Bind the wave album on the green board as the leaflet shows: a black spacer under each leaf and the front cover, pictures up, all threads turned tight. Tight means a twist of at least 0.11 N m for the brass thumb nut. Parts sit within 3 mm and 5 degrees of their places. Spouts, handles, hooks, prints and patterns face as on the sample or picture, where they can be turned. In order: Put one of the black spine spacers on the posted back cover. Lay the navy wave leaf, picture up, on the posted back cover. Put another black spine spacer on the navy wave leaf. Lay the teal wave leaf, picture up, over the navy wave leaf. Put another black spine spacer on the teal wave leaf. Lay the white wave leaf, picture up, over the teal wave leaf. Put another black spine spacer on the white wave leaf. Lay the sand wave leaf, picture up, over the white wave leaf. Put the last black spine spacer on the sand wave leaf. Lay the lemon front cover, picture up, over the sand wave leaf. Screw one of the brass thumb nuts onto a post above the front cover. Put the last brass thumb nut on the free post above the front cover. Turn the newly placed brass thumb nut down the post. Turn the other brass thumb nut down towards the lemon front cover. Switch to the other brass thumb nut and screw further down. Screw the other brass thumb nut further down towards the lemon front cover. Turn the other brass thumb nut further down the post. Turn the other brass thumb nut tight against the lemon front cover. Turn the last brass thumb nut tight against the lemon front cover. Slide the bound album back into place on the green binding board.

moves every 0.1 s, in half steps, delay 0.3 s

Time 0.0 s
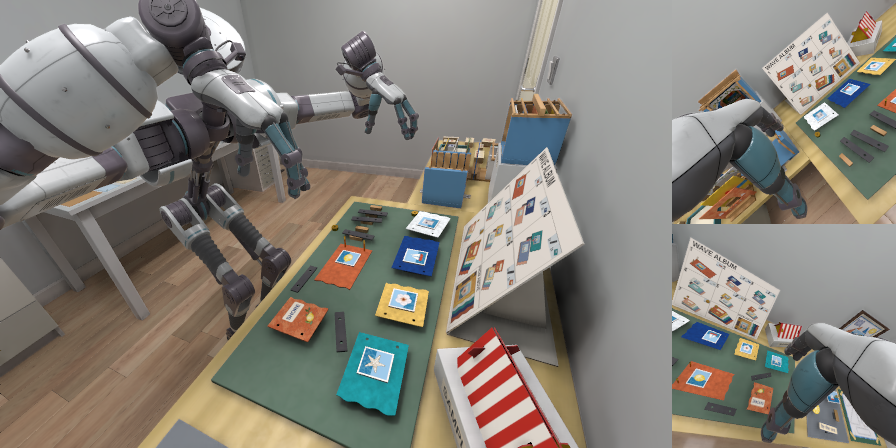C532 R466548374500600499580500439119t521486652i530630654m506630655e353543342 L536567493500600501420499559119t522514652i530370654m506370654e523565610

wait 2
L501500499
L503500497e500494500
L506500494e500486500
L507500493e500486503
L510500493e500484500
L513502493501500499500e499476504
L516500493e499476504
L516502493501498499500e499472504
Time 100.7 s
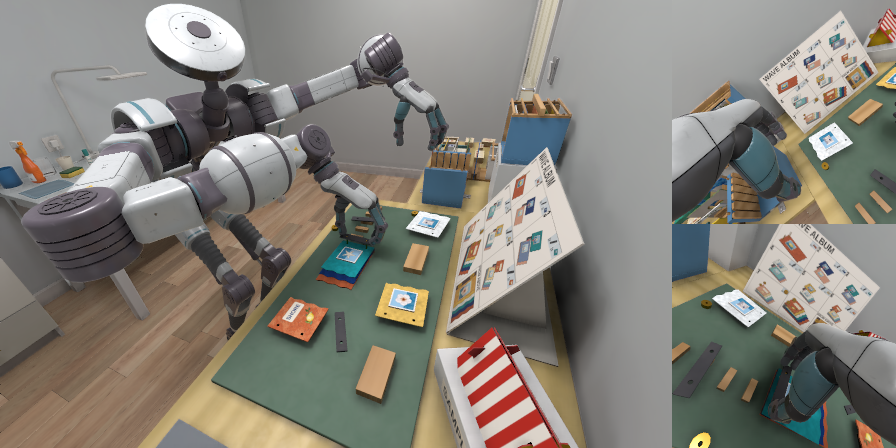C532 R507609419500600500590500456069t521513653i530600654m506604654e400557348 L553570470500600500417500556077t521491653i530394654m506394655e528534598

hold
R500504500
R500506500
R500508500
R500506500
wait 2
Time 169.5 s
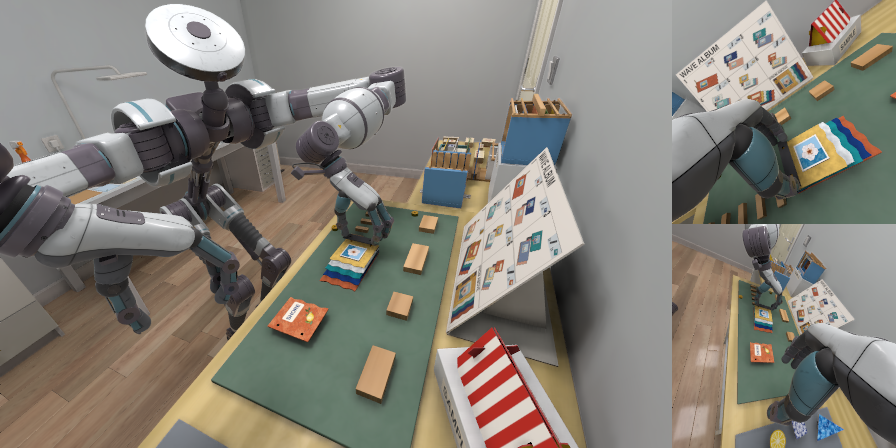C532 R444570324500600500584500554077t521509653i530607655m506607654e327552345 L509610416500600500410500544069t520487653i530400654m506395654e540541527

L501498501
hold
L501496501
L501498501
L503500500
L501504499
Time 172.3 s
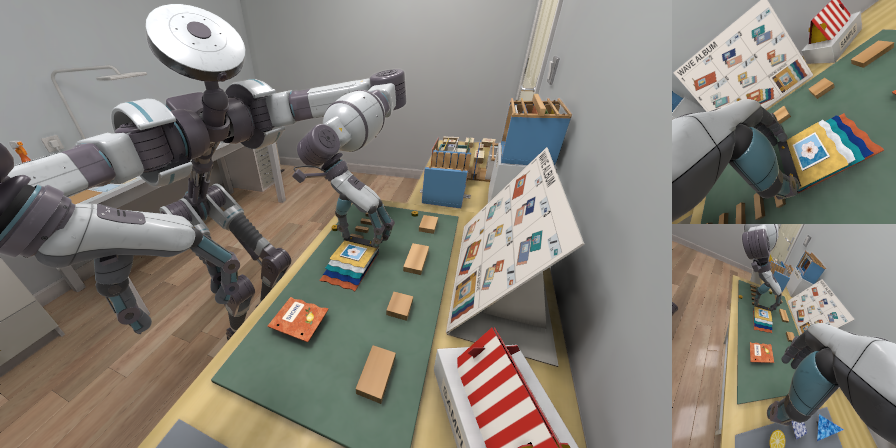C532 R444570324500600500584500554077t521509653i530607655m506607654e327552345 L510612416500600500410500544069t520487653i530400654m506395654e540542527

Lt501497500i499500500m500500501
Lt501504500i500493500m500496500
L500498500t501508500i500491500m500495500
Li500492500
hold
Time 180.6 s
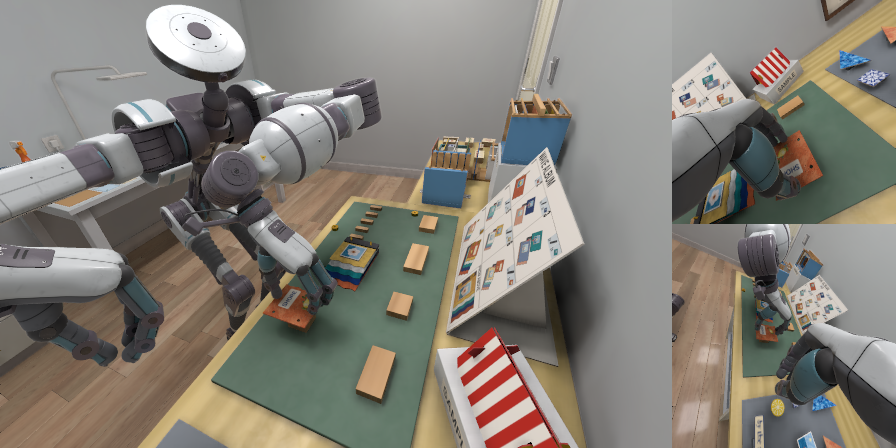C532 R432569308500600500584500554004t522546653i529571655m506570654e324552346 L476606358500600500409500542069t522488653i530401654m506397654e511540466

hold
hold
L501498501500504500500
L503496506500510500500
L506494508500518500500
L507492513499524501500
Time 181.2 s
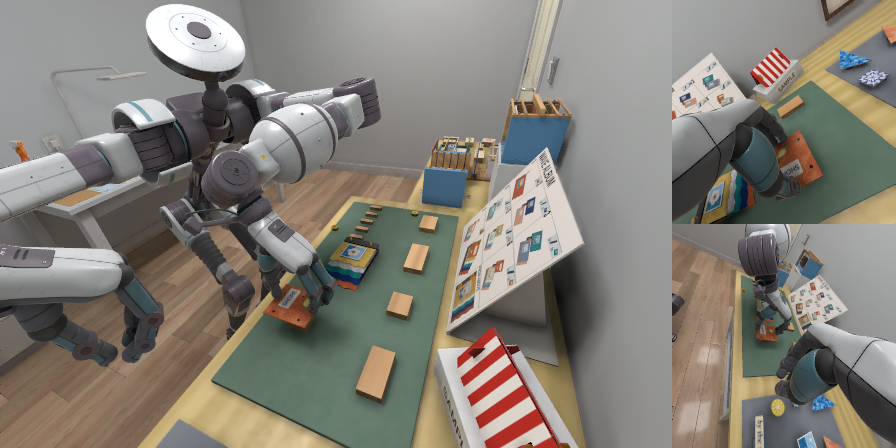C532 R432570308500600500584500554004t522546653i529571655m506570654e324551346 L476606358500600500409500542069t522488653i530401654m506397654e511539466

L511490517499534501500
L514488523500542500500e544494558
L519486527500552500500e548492568
L520486528500558500500e551496576
L520490531499560501500
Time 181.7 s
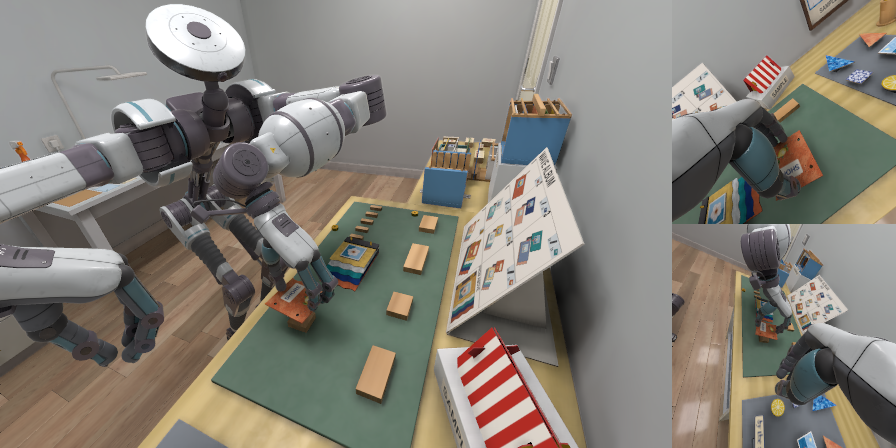C532 R432570308500600500584500554004t522546653i529571655m506570654e324551346 L477604360500600500418500557069t522488653i530401654m506397654e516539472

L520490531499560501500
L520494531500562503500
L521494530501562501500e536518566
L521496530500562500500e530516561
L520498531499562501500e527520558
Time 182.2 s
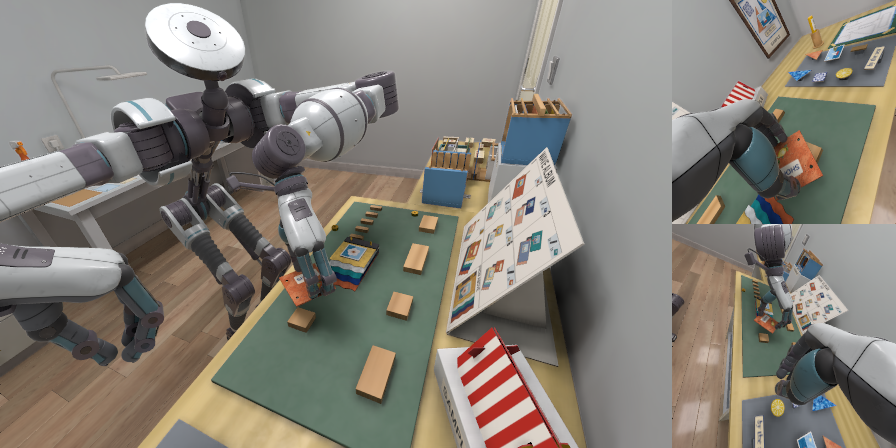C532 R432570308500600500584500554004t522546653i529571655m506570654e324551346 L481602368501600500455500589069t522488653i530401654m506397654e528540490

L520498531500562503500
L520500531500562503500
L521500530501562501500
L521502530501562501500
L520500531501562501500
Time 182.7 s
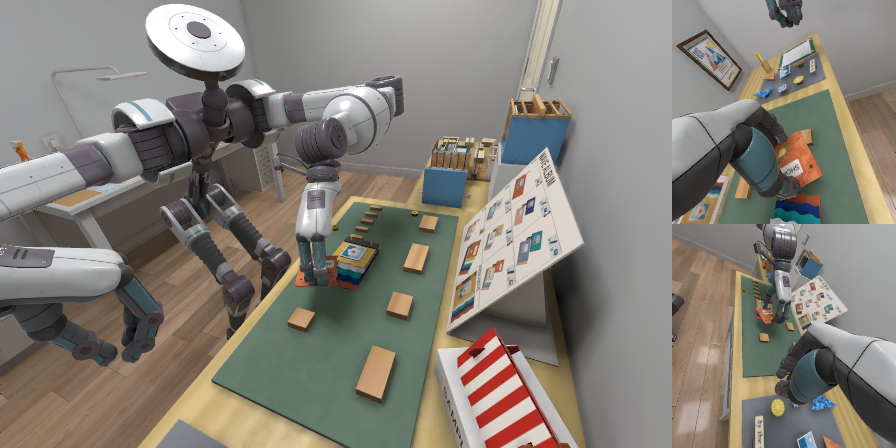C532 R432570308500600500584500554004t522546653i529571655m506570654e324551346 L486601376501600500508500600069t522488653i530401654m506397654e535544505

L519500530501562501500e501540501
L519500530501562501500e499534496
L519500530501562501500e494530483
L520502531503562500500e493528479
L519502530503562500500e490522473
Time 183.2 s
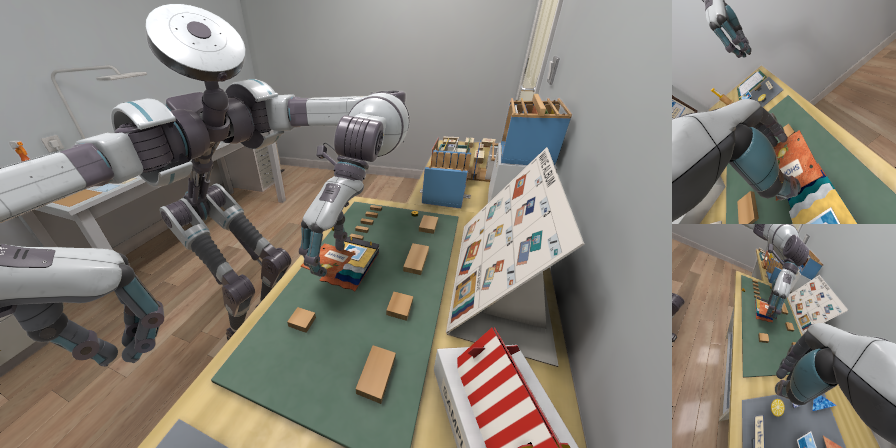C532 R432570308500600500584500554004t522546653i529571655m506570654e324551346 L491601384501600499559500581069t522488653i530401654m506397654e537555510

L519504530503562500500e489518469
L519504530503564500500e486512463
L519508530503562500500e486508463
L517510528503560500500e486504466
L516512527503556500500e487502468
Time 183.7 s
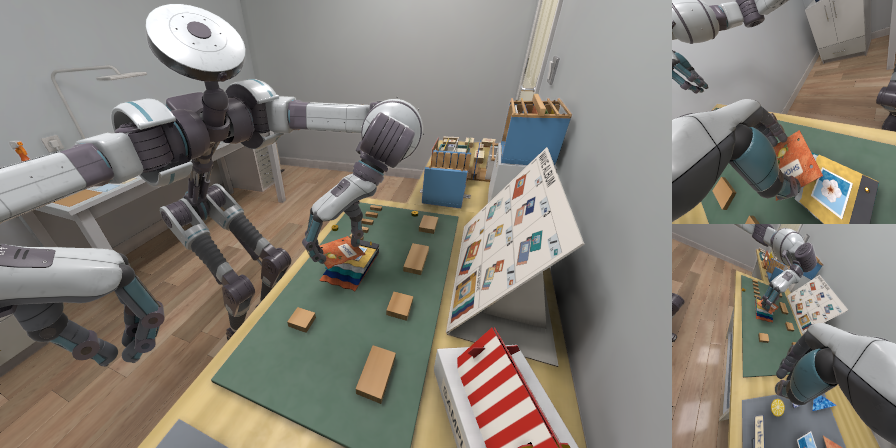C532 R432570308500600500584500554004t522546653i529571655m506570654e324551346 L495601391500600499592500539069t522488653i530401654m506397654e536562506

L514512525503554500500
L514512523501548499500
L511512520503542497500
L511510517503534497500
L509510514503530500500e493494484
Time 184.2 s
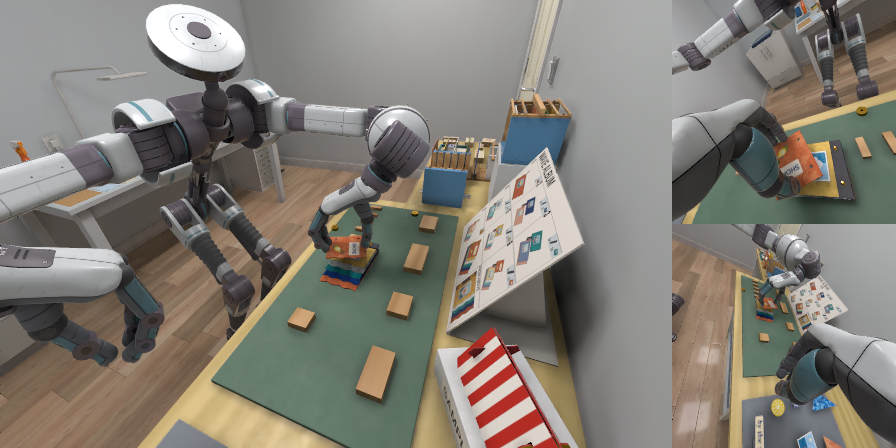C532 R432570308500600500584500554004t522546653i529571655m506570654e324552346 L500603399499600499599500489069t522488653i530401654m506397654e533564499

L506508511503524500500e496486490
L504508510501520499500e497482492
L503504506501512499500e499480496
L501504504501508499500
Le500486497
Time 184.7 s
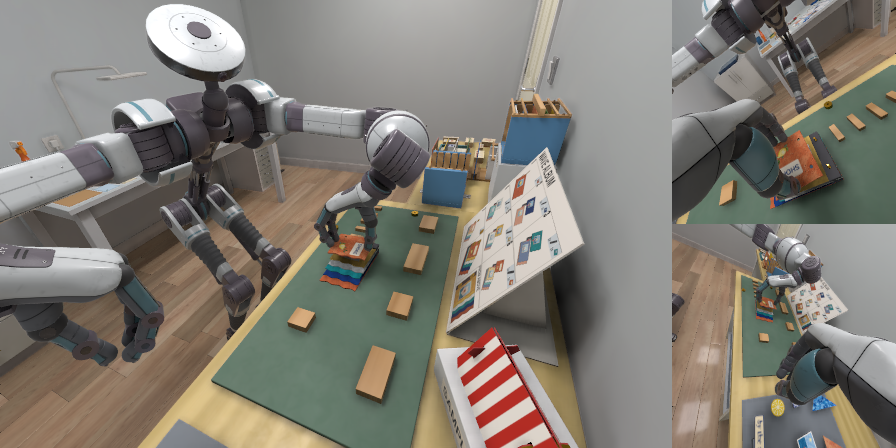C532 R432570308500600500584500554004t522546653i529571655m506570654e324551346 L502606403499600500592500460069t522488653i530401654m506397654e531564495

hold
hold
hold
hold
hold
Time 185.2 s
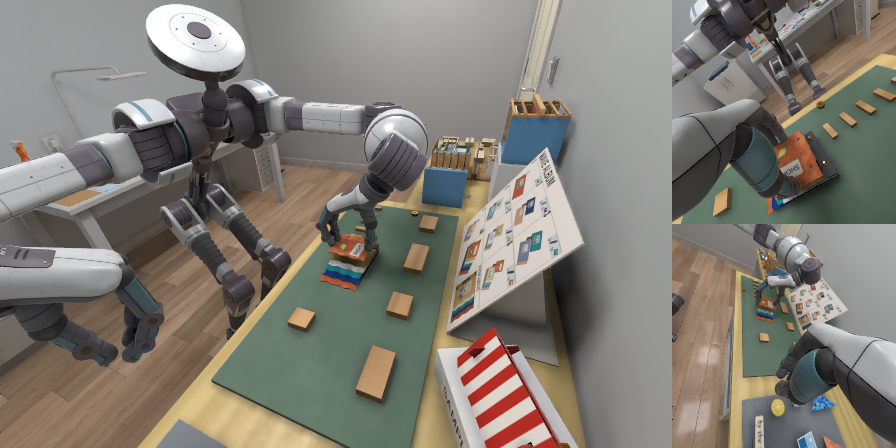C532 R432570308500600500584500554004t522546653i529571655m506570654e324552346 L503607404500600500589500454069t522488653i530401654m506397654e531560495

hold
L504502507
L507504513
L511504517
L511504517
L509506514
L506508511
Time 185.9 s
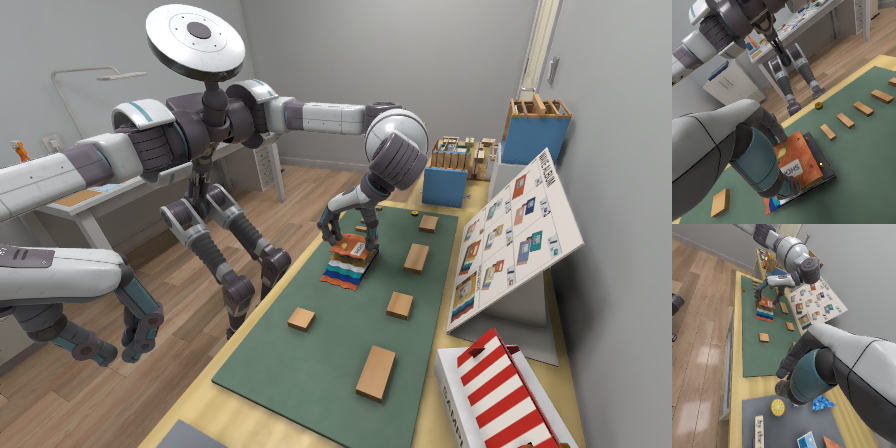C532 R432570308500600500584500554004t522546653i529571655m506570654e324552346 L503607406500600500589500454069t522488653i530401654m506397654e532560496

L503506506
L503504503
hold
hold
hold
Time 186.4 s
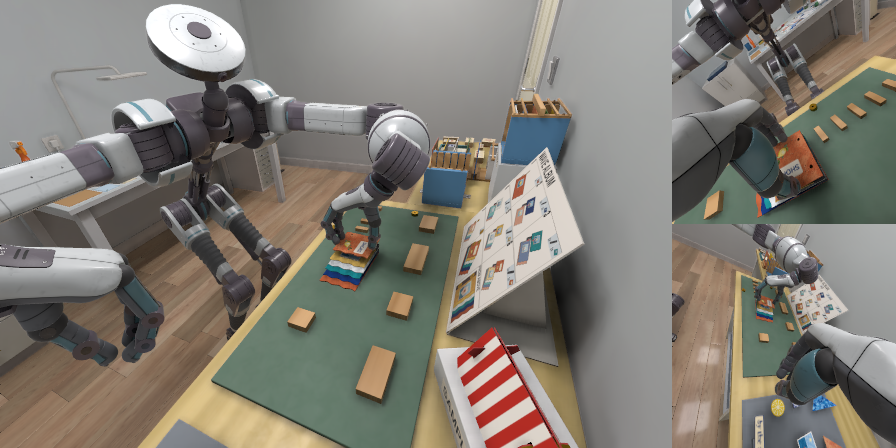C532 R432570308500600500584500554004t522546653i529571655m506570654e324552346 L505609408500600500589500454069t522488653i530401654m506397654e533562499

L499502501
L497504500
L497504500
L497504500
L497504500
L497506500
hold
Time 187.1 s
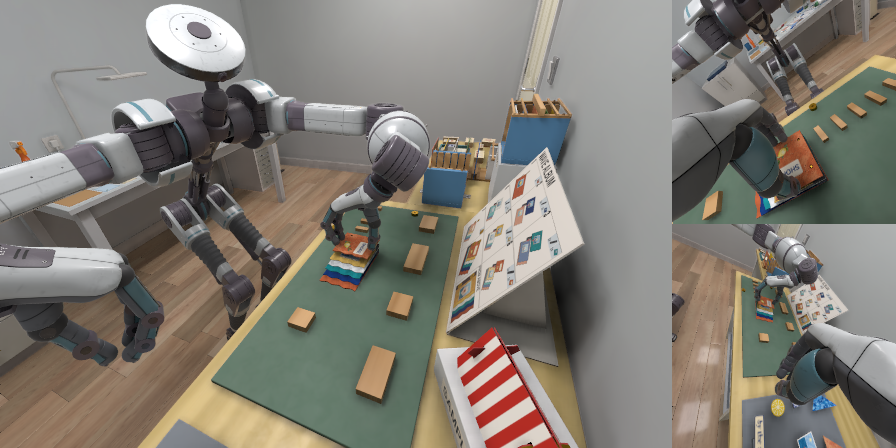C532 R432570308500600500584500554004t522546653i529571655m506570654e324552346 L505610409500600500589500454069t522488653i530401654m506397654e533562499

L500504500
L501504501
L501504501
hold
hold
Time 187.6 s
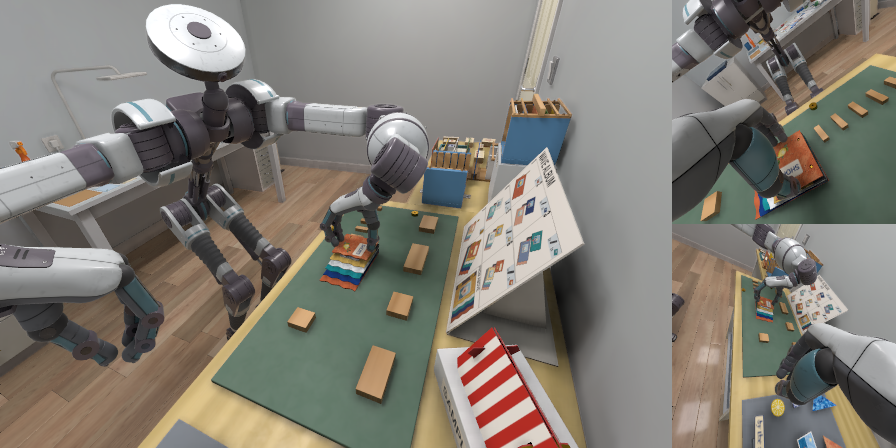C532 R432570308500600500584500554004t522546653i529571655m506570654e324552346 L504611409500600500589500454069t522488653i530401654m506397654e533563499

L500502500
hold
L500504500
L503504500
L501504501e501494504
L499502501
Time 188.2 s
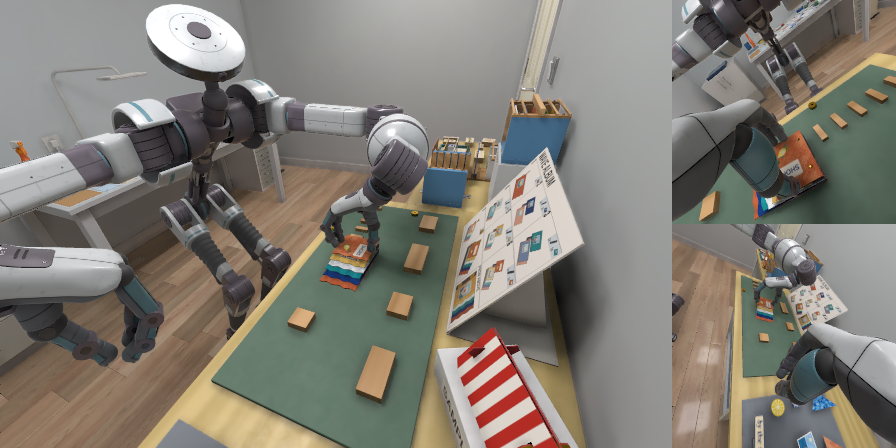C532 R432570308500600500584500554004t522546653i529571655m506570654e324552346 L505612409500600500589500454069t522488653i530401654m506397654e533563500

hold
L497502500
L499500499
L500502497
hold
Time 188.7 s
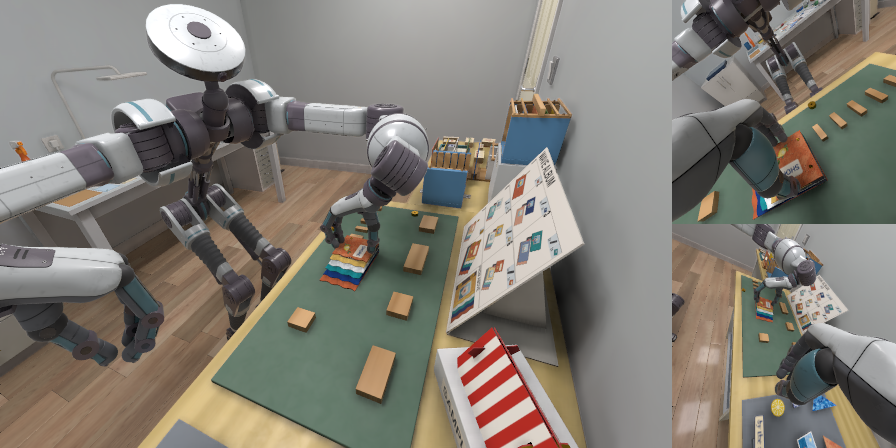C532 R432570308500600500584500554004t522546653i529571655m506570654e324551346 L505612409500600500589500454069t521488653i530401654m506397655e533563500

L501502499
hold
hold
hold
Lt501487499i500506499m500504499
Lt500493500i500501500m500501500
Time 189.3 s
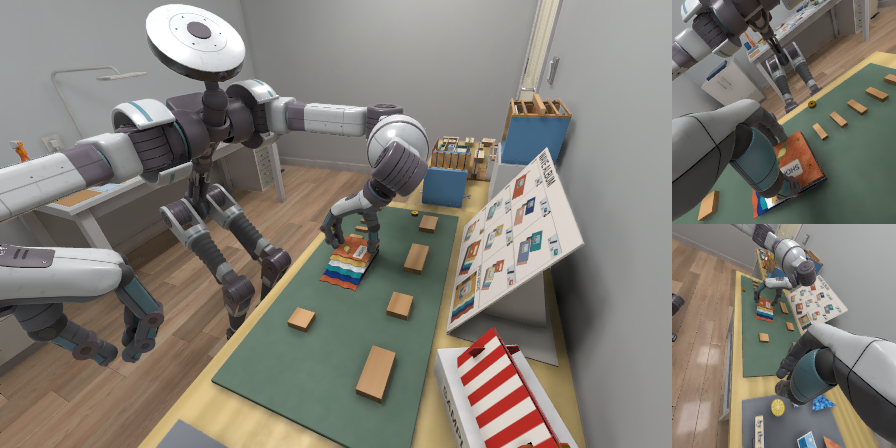C532 R432570308500600500584500554004t522546653i529571655m506570654e324551346 L505612409500600500589500454069t521488653i530400654m506397654e533563499

Lt500501500i500495500m500498500
Lt500503500i500493500m500497500
Lt500504500i500493500m500497500
hold
Lt500503500i500499500
hold
L500498500
L501492501
L501484501
L500476500t500499500
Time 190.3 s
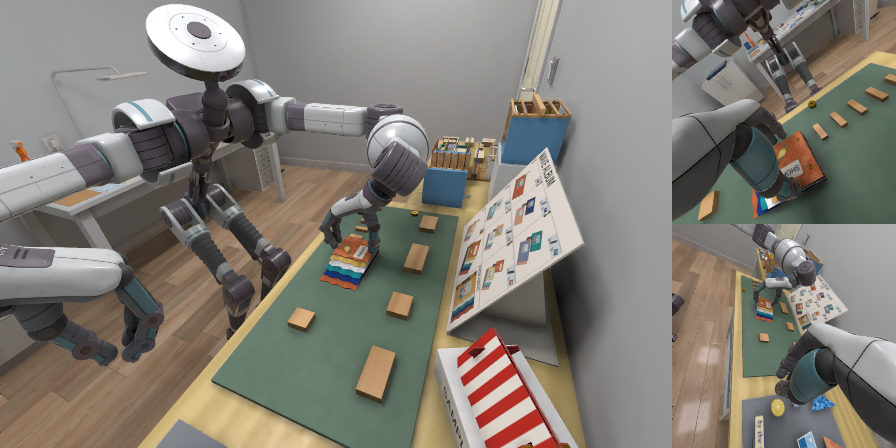C532 R432570308500600500584500554004t522546653i529571655m506570654e324551346 L505612409500600500589500454077t522491653i530393654m506393654e533563499

L497476500
L500482500
L500490500
hold
hold
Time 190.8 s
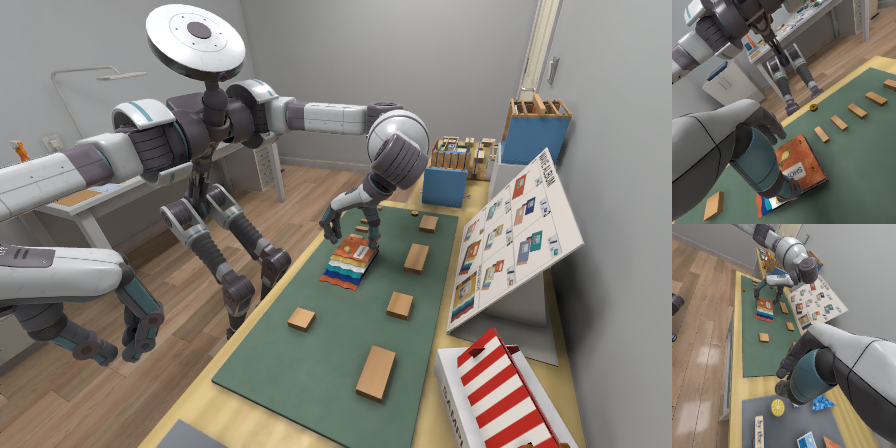C532 R432570308500600500584500554004t522546653i529571655m506570654e324551346 L505608409500600500589500454078t521491653i530393654m506393654e533561499

hold
Li500499500m500501500
Lt500505500i498493501m500513497
Lt500513500i495485500m501540475
Lt500519499i493482499m502548453
Lt500517498i494486497m502534450
Lt500510498
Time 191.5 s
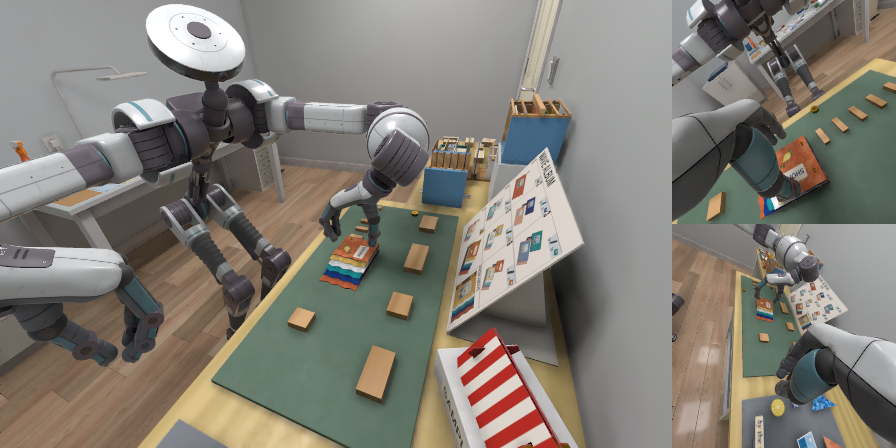C532 R432570308500600500584500554004t522546653i529571655m506570654e324551346 L505607409500600500589500454078t521492653i529391655m506397654e533561499

hold
Lt500502500m501501493
Lm501500495
hold
hold
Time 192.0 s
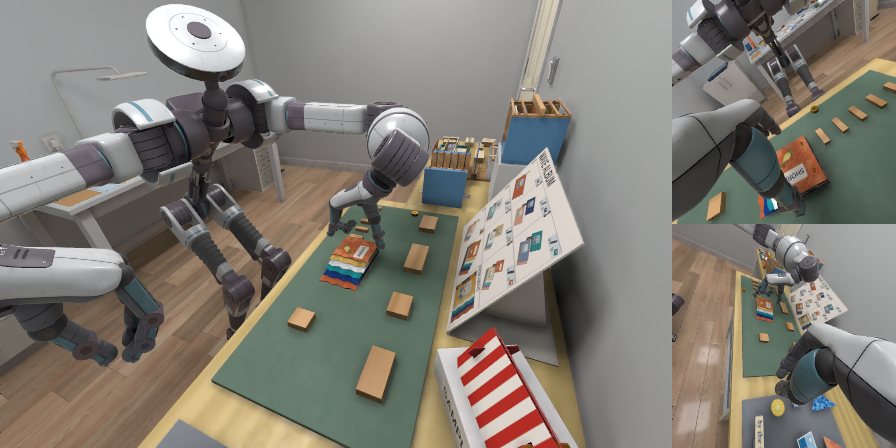C532 R432570308500600500584500554004t522546653i529571655m506570654e324551346 L505607409500600500589500454082t521513652i522376654m508446598e533561499

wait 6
L506496506500494500500t500492501i499503500
L514490514500488500500t500489501i499507500
L530486527500476500500t500487501i500508500e519490549
L543484539500464500500t500489500i500507499e526490571
L558484555499450501500t500489500i500507499e533494600
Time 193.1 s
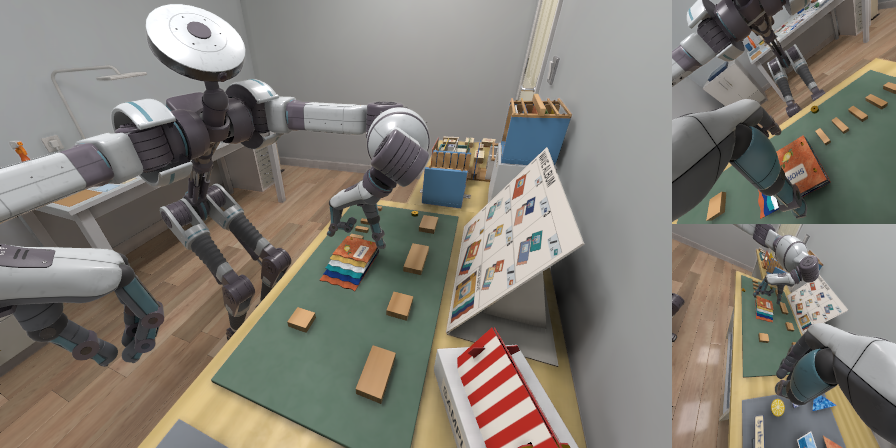C532 R432570308500600500584500554004t522546653i529571655m506570654e324551346 L505607409500600500590500456080t521512652i522378655m509446593e534561500

L568488565499440501500t500489500i500508499e533500623
L577492570499434501500t500490498i500510496e529500636
L577496573500432500500t501490491i501510490e521504638
L577500573500432500500t502489484i502510486e513502637
L578500572499430501500t502491483i503509485e505498640
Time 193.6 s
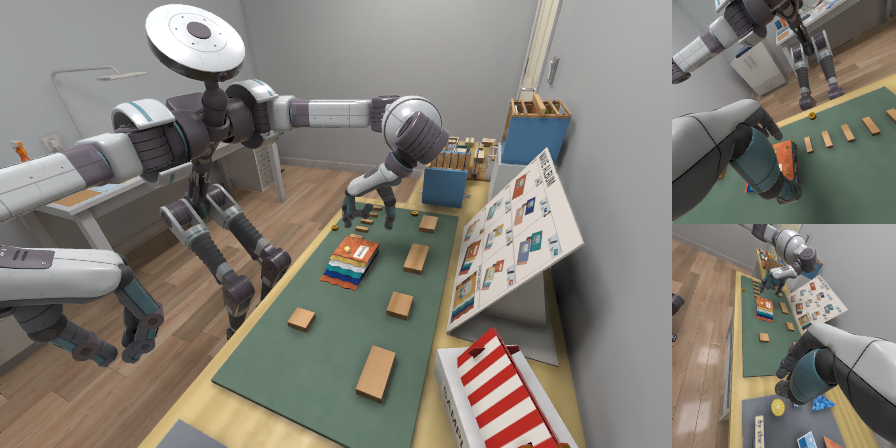C532 R432570308500600500584500554004t522546653i529571655m506570654e324551346 L516603420500600500599500489054t521493653i521392655m509446593e540559520

L578500572499430501500t501493488i502509490e498496633
L578500572499432501500t501493495i502509496e491496629
L574502570500436500500t500496498i500502499e485496620
L570506566500438500500t500498500i500503500e481496610
L561514558500444500500i500502500e479498595
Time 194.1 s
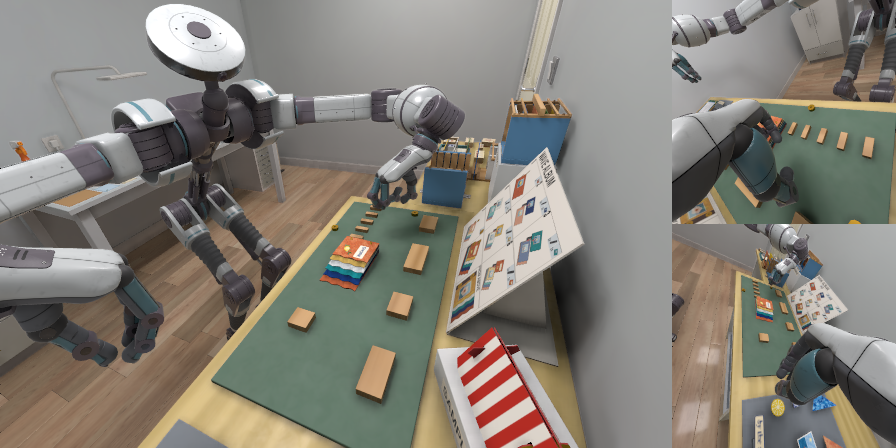C532 R432570308500600500584500554004t522546653i529571655m506570654e324551346 L535603439500600500588500548029t524476635i524409636m509446593e542559554

L553522549499452499500t500498500e479502578
L543526539499462499500t500499500e482504561
L534522531499472499500t501495498i501505498m500500497
L523520520500482500500t500498500i500501500m500500499
L514512511500488500500t500498500i500502500
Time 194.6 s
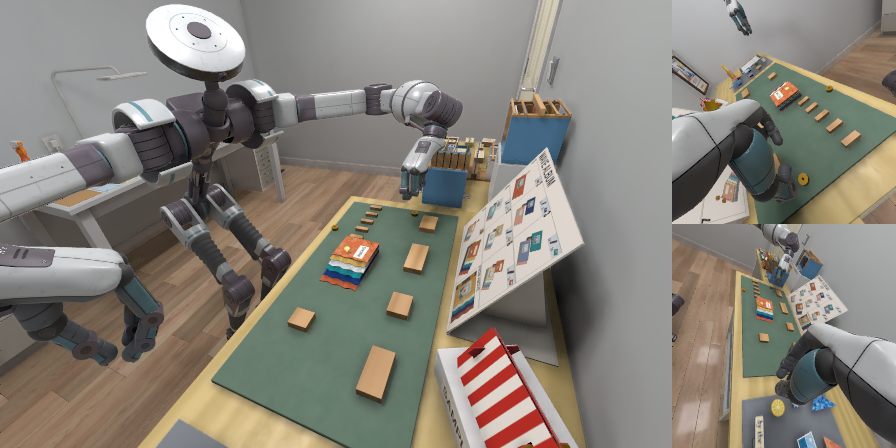C532 R432570308500600500584500554004t522546653i529571655m506570654e324551346 L552606455500600500552500586021t524472633i525415635m509446593e538558580

Li500497501m500500501
L501502501i500498500
hold
hold
hold
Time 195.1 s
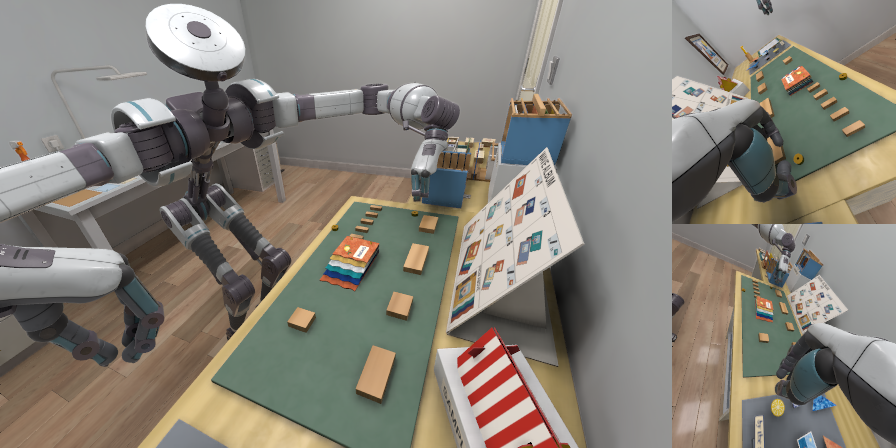C532 R432570308500600500584500554004t522546653i529571655m506570654e324551346 L557610460500600500537500593016t524468633i526417635m509446592e535559587

L497508500
L496516499
L493530496
L491540492
L491544492
L494540494
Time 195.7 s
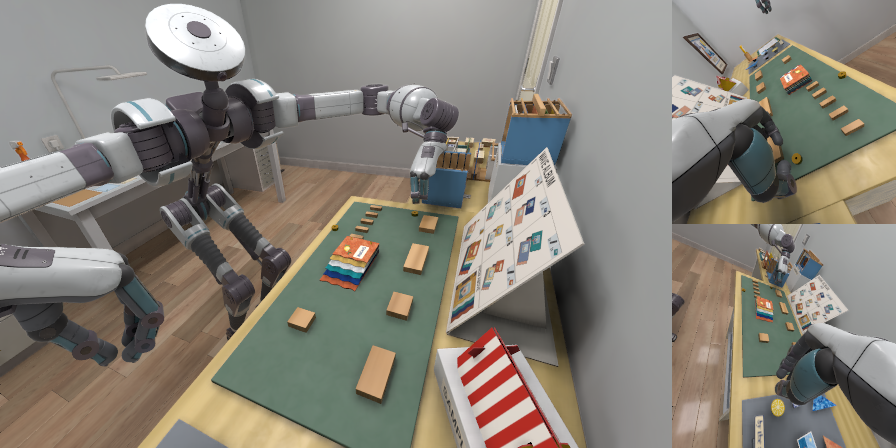C532 R432570308500600500584500554004t522546653i529571655m506570654e324551346 L557612460500600500537500593017t524468633i526415635m509446592e535560587

L496534499e500506500
L499528499
L500522500
L500520500
L500514500
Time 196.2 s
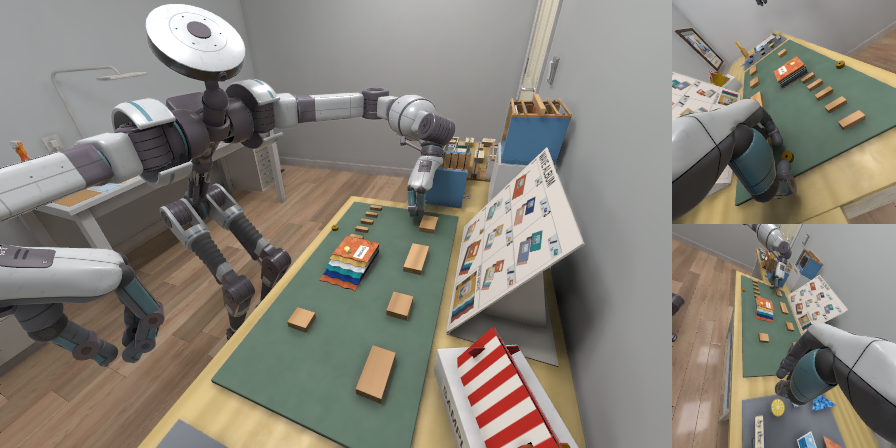C532 R432570308500600500584500554004t522546653i529571655m506570654e324551346 L555622458500600500537500593017t524468633i526415635m509446592e535563586

L500508500
L500504500
hold
hold
Li499499501
L500504500
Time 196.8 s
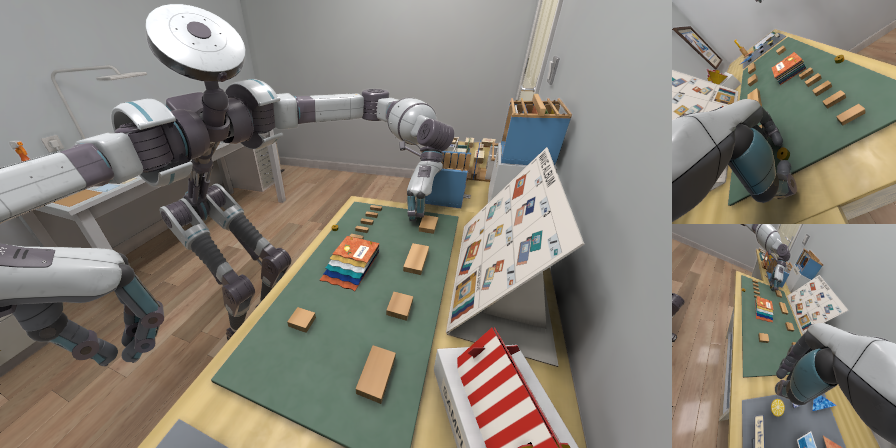C532 R432570308500600500584500554004t522546653i529571655m506570654e324551346 L555625458500600500537500593017t524468633i526416634m509446592e535564586

hold
hold
Li499499502
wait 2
Lt500497501i500502501
Lt500495500i501505500
hold
Li501505500
Lt500498500i500505500
hold
Lt500498500i500504501
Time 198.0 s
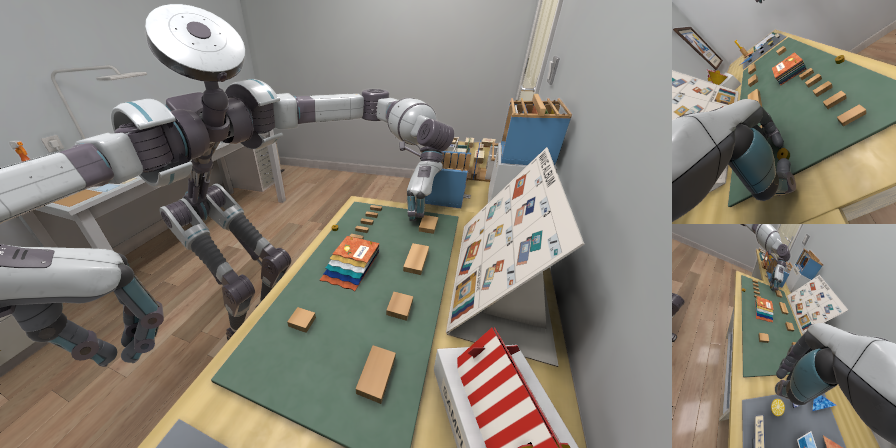C532 R432570308500600500584500554004t522546653i529571655m506570654e324551346 L555625458500600500537500593011t524464633i526420635m509446592e535564586

Lt500502500i500500501
Lt500500499i500502499m500500499
Lt500497498i500504498m500500496
Lt501495498i501505498
Lm500500496
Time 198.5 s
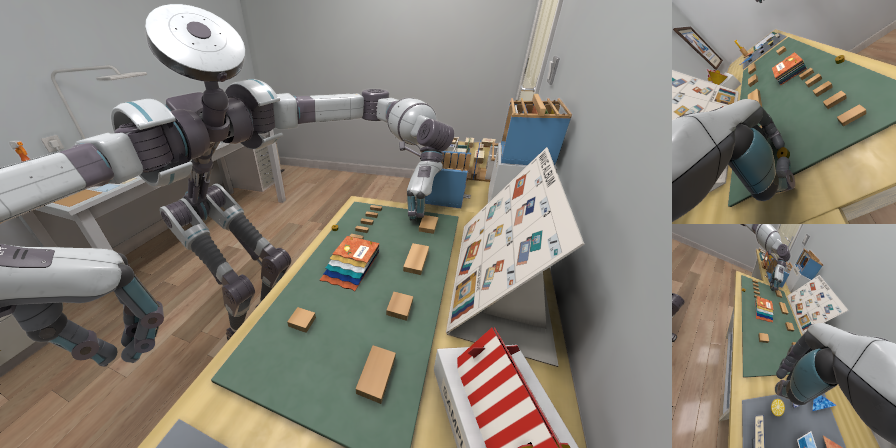C532 R432570308500600500584500554004t522546653i529571655m506570654e324551346 L555625458500600500537500593008t524463633i526424635m509446592e535564586

Lt501495499i501505499m500500496
Lt500495499m500500496
Lm500500496
Lt500494498i501506498m500500496
Lm500500496
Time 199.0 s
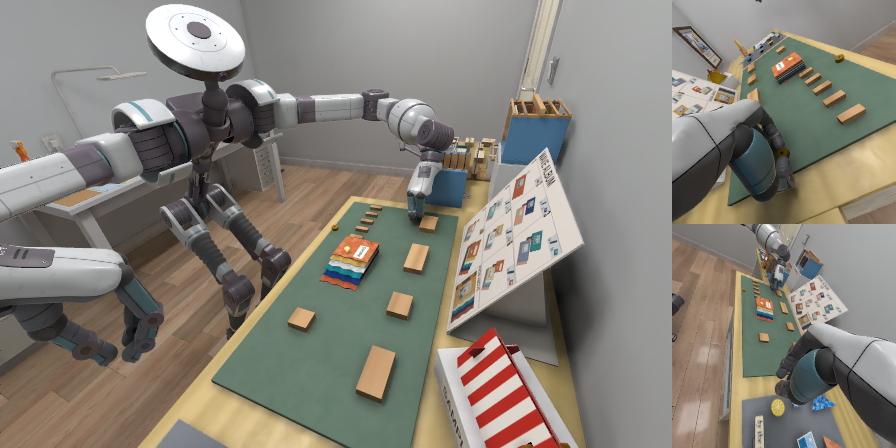C532 R432570308500600500584500554004t522546653i529571655m506570654e324551346 L555625458500600500537500593006t525462632i527425634m509446587e535564586

L500502500m500500496
L500498500
L500492500m500499498
L501486501
L500476500
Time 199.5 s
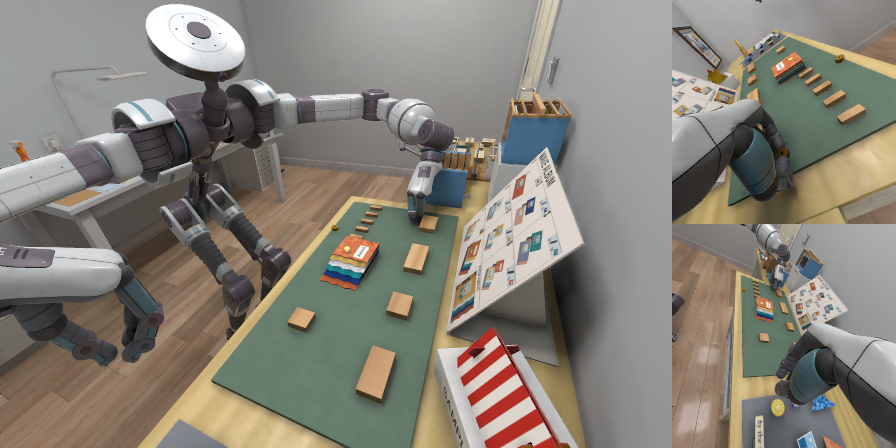C532 R432570308500600500584500554004t522546653i529571655m506570654e324551346 L555625458500600500537500593005t524461633i527425634m509446580e535564586

L500468500
L500464500
L500464500e500480503
L500468500
L500476500
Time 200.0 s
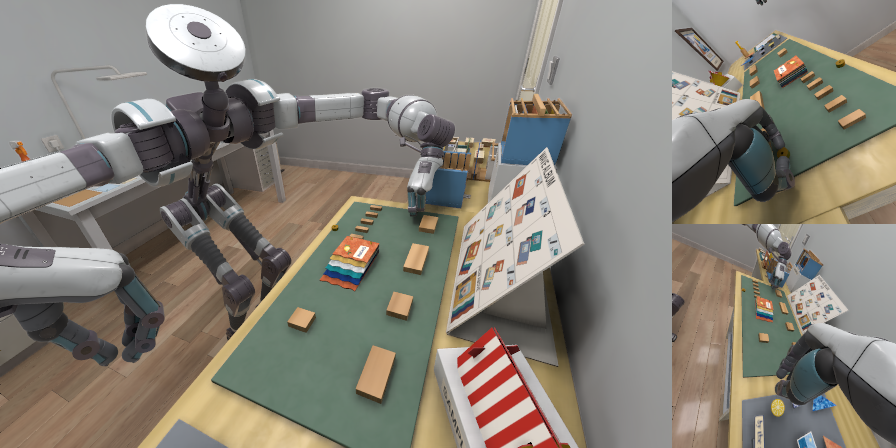C532 R432570308500600500584500554004t522546653i529571655m506570654e324551346 L555621458500600500537500593006t524461633i527426635m509445579e535563586

L500488500
hold
hold
hold
L497498497500496500500
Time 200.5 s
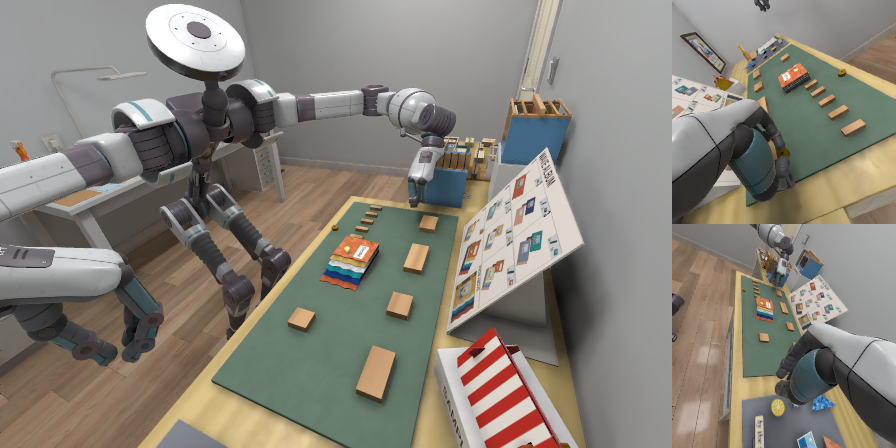C532 R432570308500600500584500554004t522546653i529571655m506570654e324551346 L555614458500600500537500593006t524461633i527426635m509445579e535560586

L496496496500492500500
L491494492500484500500
L486492489500476500500
L482490485500466500500
L477486480499460499500
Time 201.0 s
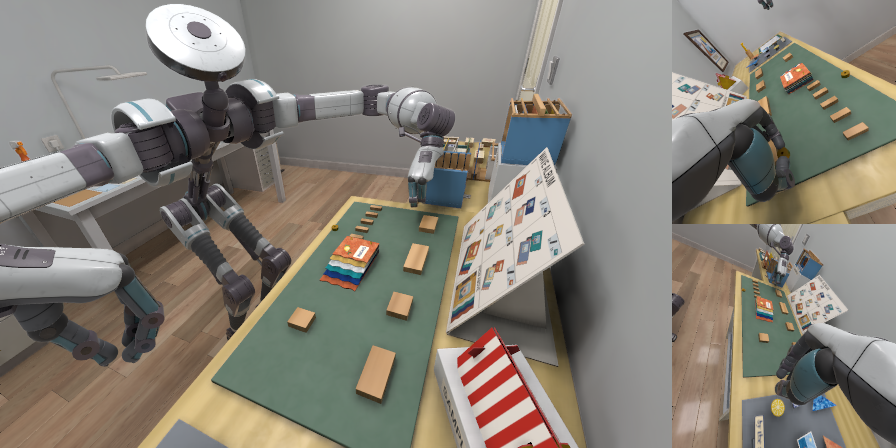C532 R432570308500600500584500554004t522546653i529571655m506570654e324551346 L555614458500600500534500594006t524461633i527426635m509445579e535560587

L474486478499452499500
L470488473499444499500e499478504
L469490472500440500500e503478491
L467490470499440499500e507482479
L467496470499440499500e510490473
